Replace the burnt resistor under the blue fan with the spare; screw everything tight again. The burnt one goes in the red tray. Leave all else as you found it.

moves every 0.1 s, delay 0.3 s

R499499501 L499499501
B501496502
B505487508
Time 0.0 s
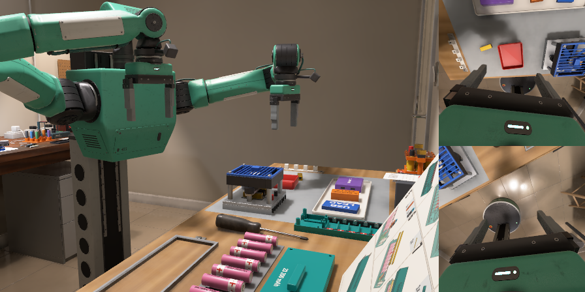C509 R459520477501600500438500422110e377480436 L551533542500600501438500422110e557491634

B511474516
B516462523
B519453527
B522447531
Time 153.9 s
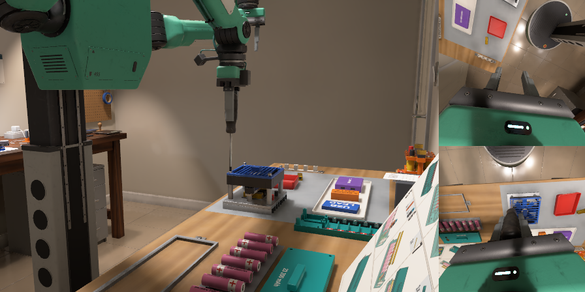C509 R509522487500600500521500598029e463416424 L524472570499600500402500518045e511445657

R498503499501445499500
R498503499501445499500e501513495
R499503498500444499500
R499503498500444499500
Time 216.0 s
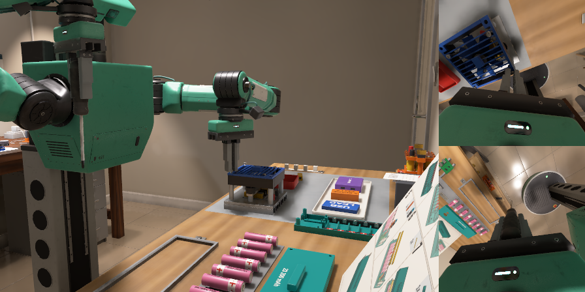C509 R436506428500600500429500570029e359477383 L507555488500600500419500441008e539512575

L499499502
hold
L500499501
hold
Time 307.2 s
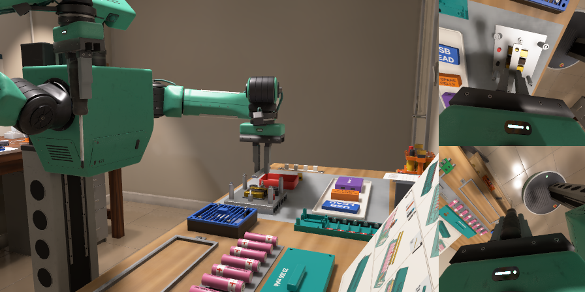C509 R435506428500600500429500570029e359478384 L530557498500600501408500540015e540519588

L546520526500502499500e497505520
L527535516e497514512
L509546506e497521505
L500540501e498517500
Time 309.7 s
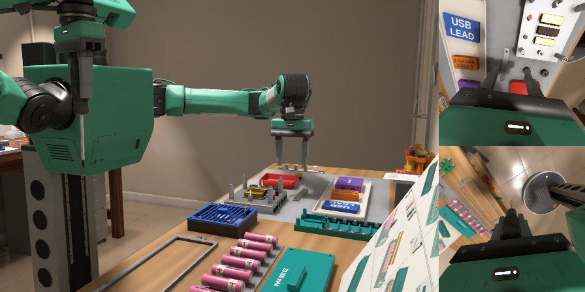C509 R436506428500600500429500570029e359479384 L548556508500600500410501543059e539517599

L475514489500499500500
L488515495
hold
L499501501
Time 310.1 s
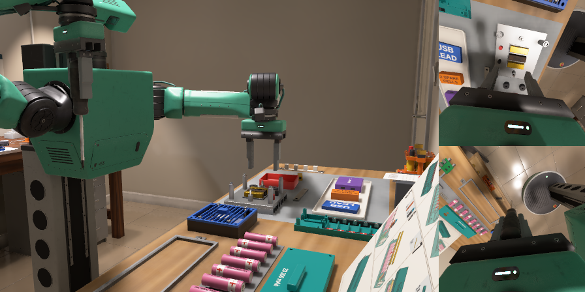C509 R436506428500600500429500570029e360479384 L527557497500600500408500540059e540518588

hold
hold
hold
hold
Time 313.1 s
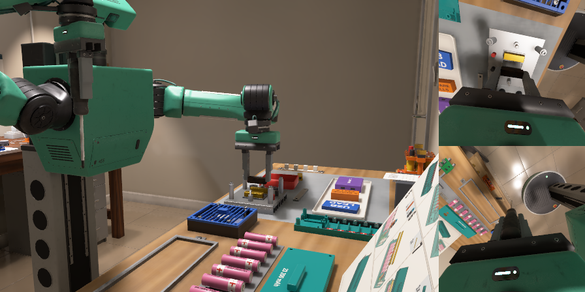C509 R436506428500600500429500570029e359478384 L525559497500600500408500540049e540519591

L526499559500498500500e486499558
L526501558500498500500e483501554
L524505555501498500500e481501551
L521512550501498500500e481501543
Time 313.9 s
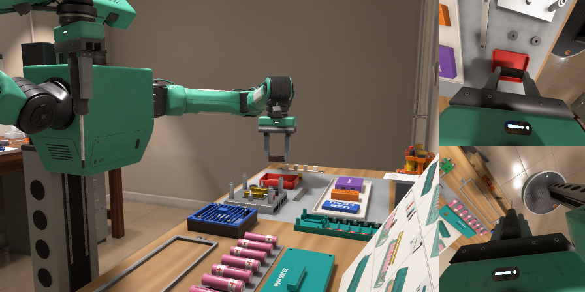C509 R436506428500600500429500571029e359478384 L545558542499600500406500535049e529517632

hold
hold
hold
hold
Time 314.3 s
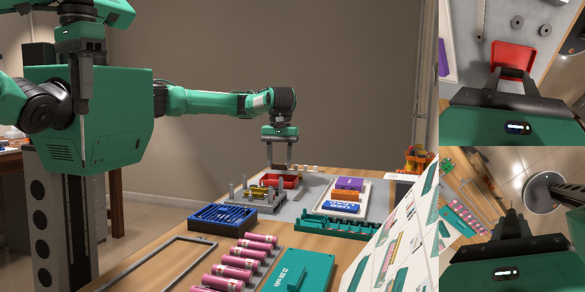C509 R436506428500600500429500570029e359478384 L547565545500600500406500535049e527520635

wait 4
L499499500
hold
hold
hold
L500509500
L500519499
L500523499
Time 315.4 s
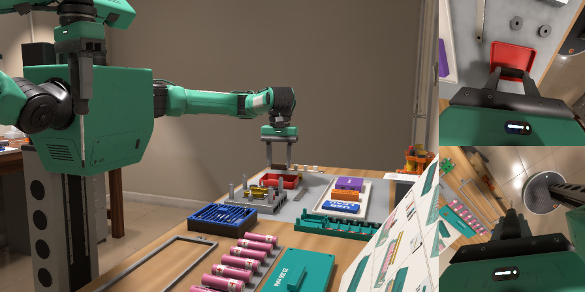C509 R436506428500600500429500570029e359478384 L547565545500600500406500535049e527520635

L500521500
L499516501
L499509501
L499504501
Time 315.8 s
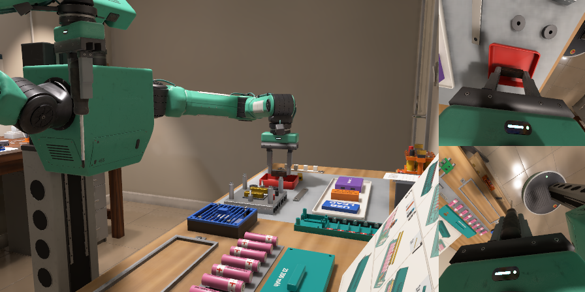C509 R436506428500600500429500570029e359478384 L547572544500600500406499535049e527522635

hold
L499501500500500500500
hold
L499501500500500500510
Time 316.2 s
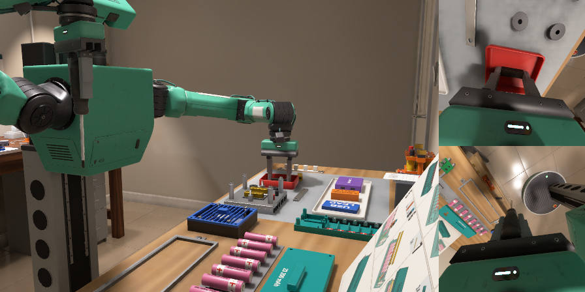C509 R436506428500600500429500570029e359478384 L547576544500600500406500535049e526524635

L499501500500500500508
L500497501
L500485501
L499472501
L500458502500504500500
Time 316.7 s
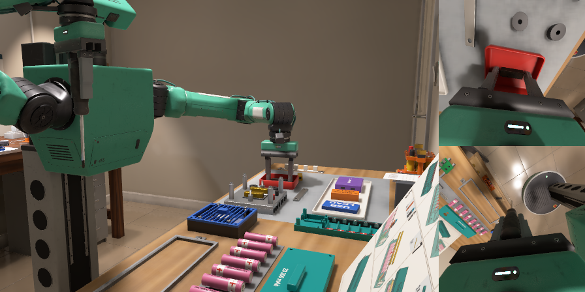C509 R436506428500600500429500570029e359478384 L547577544500600500406500535057e526525635

L504451505500510500506e503480498
L512463512500524500500e499483505
L520481520500539500500
L525493525500547500500
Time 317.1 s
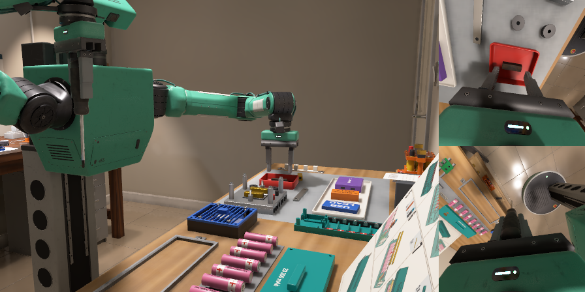C509 R436506428500600500429500570029e359478384 L548563545500600500408500539059e527518635

L525498526500550500500
L525500525500550499500
L524503524500548499500
L519515520500541499500e494501509
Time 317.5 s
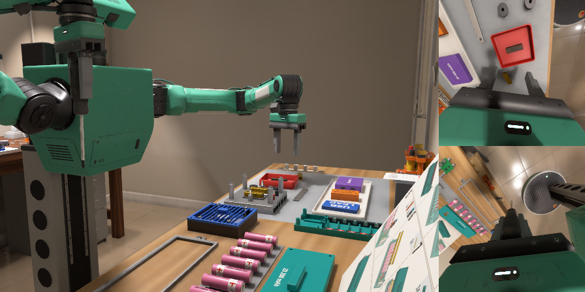C509 R436506428500600500429500570029e359478384 L556555552500600500437500578063e525516639

L514528516500531500500
L508532508500517500500
L502528502
L499516500
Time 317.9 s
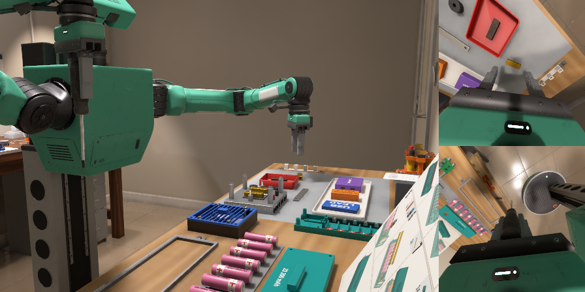C509 R436506428500600500429500570029e359478384 L566558562500600500502500600063e522516643

L499504501500500499500
hold
L499499500
hold
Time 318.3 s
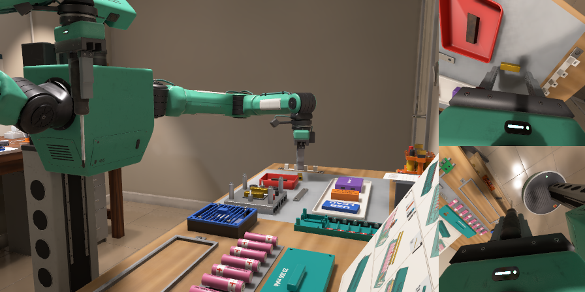C509 R436506428500600500429500570029e359478384 L568570564499600500517500599063e521520644

hold
hold
L499506498500500500496
L499513496500501500500
L499516497
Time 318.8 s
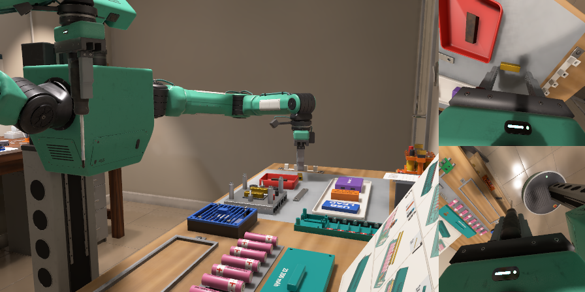C509 R436506428500600500429500570029e359478384 L568570564500600500517500599063e521520645

L499515499
L499509500
hold
hold
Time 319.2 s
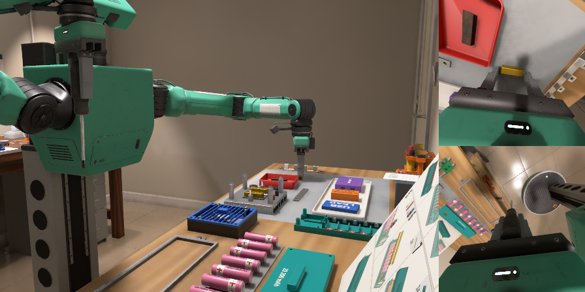C509 R436506428500600500429500570029e359478384 L568576563500600500518500598059e522521644

L499499501500500500460
L499499501500500500460
L499499500500500500460
L499499500500500500490
L499499500500500500490
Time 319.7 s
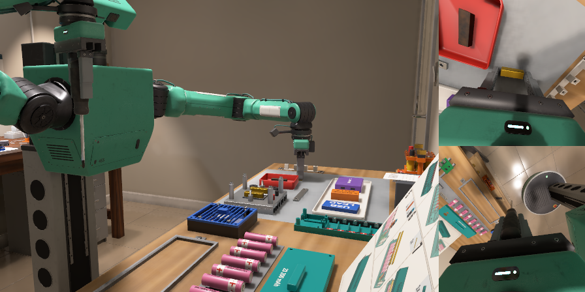C509 R436506428500600500429500570029e359478384 L568577563500600500518500598049e521522644

L499499501500500500490
hold
hold
hold
L500499500
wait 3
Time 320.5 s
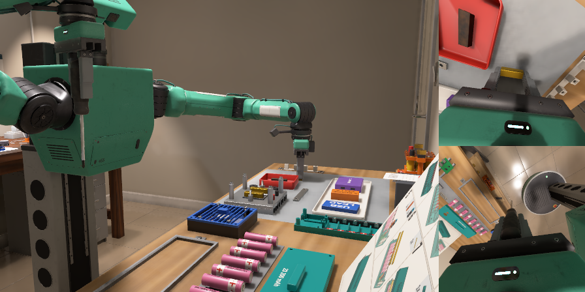C509 R436506428500600500429500570029e359478384 L568577563500600500518500598049e521522644

L499486500
L499472500
L498458499500499500500
L495451495500497500500e505484495
L484461479500488500500e510488486
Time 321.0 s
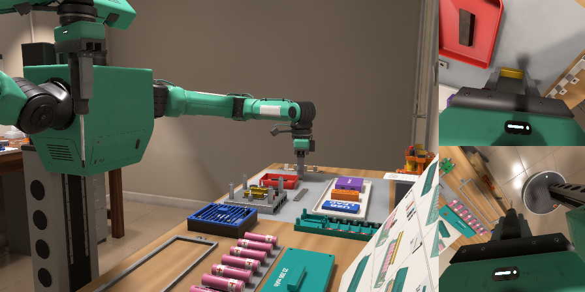C509 R436506428500600500429500570029e359478384 L568575563500600500518500598049e522522644

L474477461500478500500e515493477
L469490452500473500500
L467496449500472500500
L466499449500471501500
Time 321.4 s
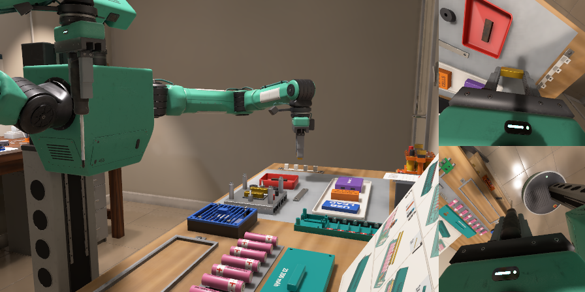C509 R436505428500600500429500570029e359478384 L564557556500600500505500600049e526516638

L465500450500470501500
L466499450499471500500
L466499449499470500500e514501454
L466499450500470500500e512500451
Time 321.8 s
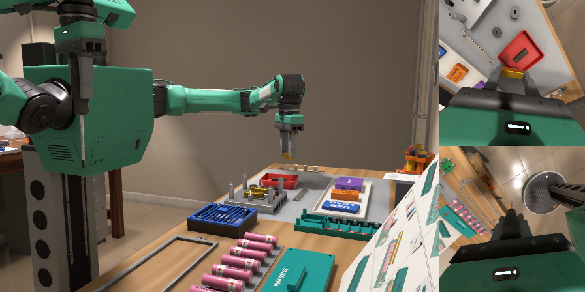C509 R436506428500600500429500570029e359478384 L551555537500600500468500595049e532517626

L466500450500471500500e510499449
L467502452499472500500
L470504456499474501500
L480512471500482501500
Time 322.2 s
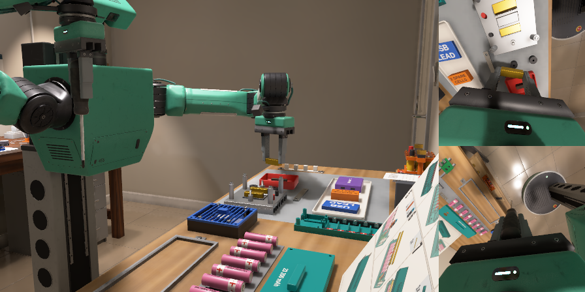C509 R436505428500600500429500570029e359478384 L535555512500600500427500568049e539517600

L490519487500491500500
L497513497
L499504501499499500500
hold
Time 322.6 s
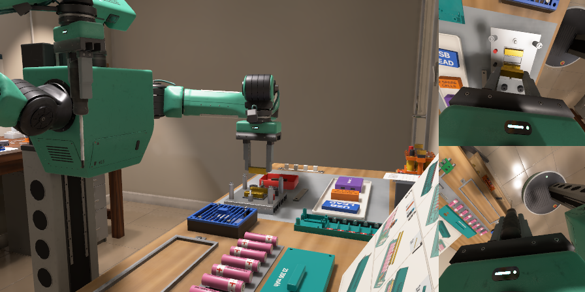C509 R436506428500600500429500570029e359478384 L524560496500600501409500541049e540520586

hold
L500499501
hold
hold
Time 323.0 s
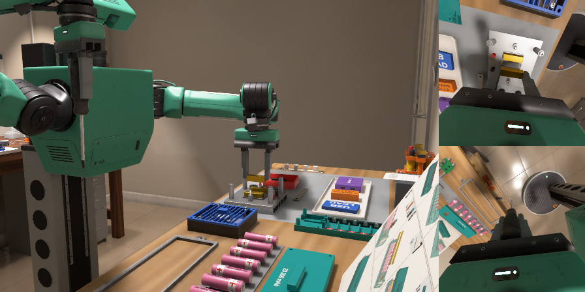C509 R436506428500600500429500570029e359478384 L524562495500600500408500540049e539521586

hold
hold
hold
L500499502
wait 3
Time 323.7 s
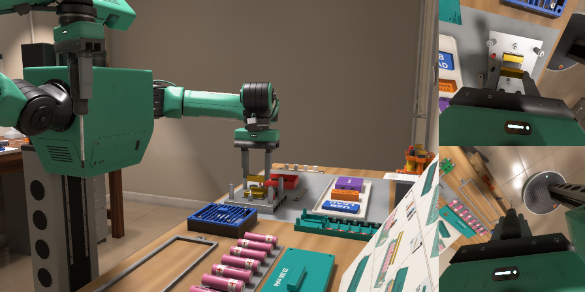C509 R436506428500600500429500570029e359479384 L524562495500600500408500540049e539521586

L500510502
L500520502
L500522502
L500517501
L500511501
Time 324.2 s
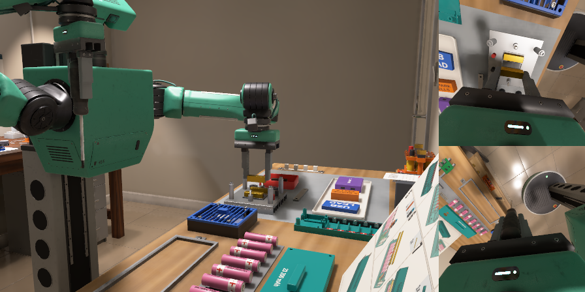C509 R436506428500600500429500570029e359478384 L524563495500600500408500540049e539522586

L500507501
hold
hold
hold
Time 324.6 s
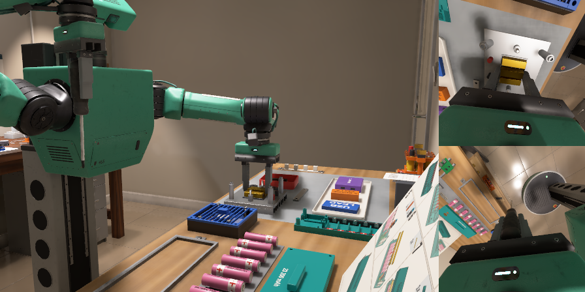C509 R436506428500600500429500570029e359478384 L524572495500600500408500540049e539526587

L499502501500500500510
L499502502500500500508
hold
hold
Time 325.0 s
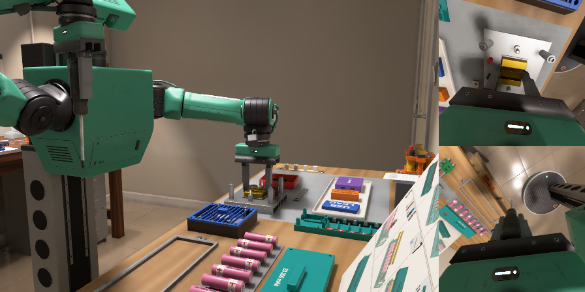C509 R436506428500600500429500570029e359478384 L524572495500600500408500540051e539526587

L499491501
L500479501
L504467503500500500473
L512458507e502476503
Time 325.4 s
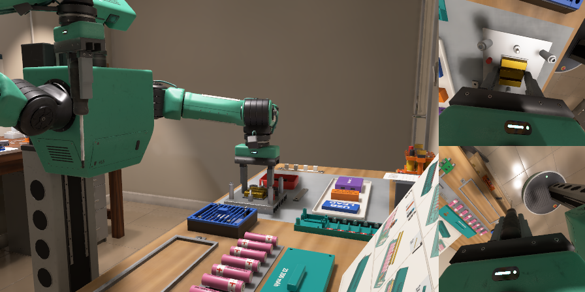C509 R436506428500600500429500570029e359479384 L524572496500600500408500540059e539526587

L525465515500501500500
L541481524500502500500
L551496530500502500500
L554500531500502500500
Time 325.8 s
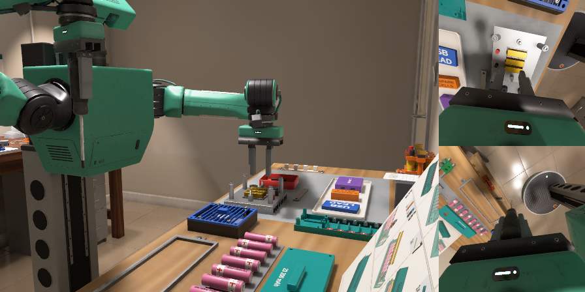C509 R436505428500600500429500570029e359478384 L528558497500600500408500540032e540520588

L548509527
L536525520500501499500
L521535513e497513511
L509534506e498512505
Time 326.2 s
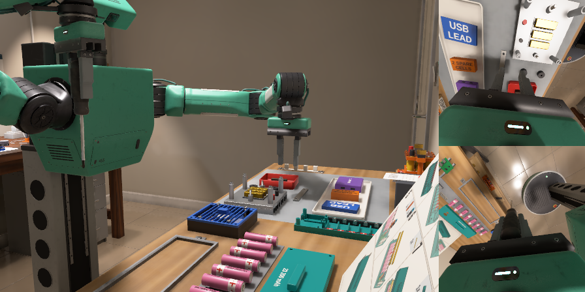C509 R436506428500600500429500570029e359478384 L550556509499600500410499543032e539517599

L501523501
L499510500
hold
hold
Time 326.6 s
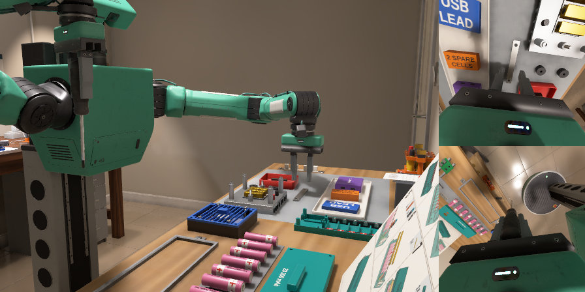C509 R436506428500600500429500570029e359478384 L558571514500600500410500544032e538523604

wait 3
L499499501
hold
hold
L499507501
L499515500
L499519500
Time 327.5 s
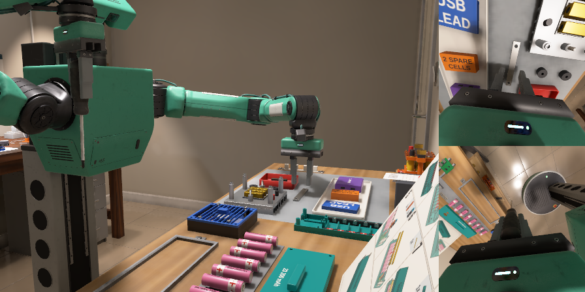C509 R436506428500600500429500570029e359478384 L558571513500600500410500543032e538523604

L500517501
L499510501
hold
hold
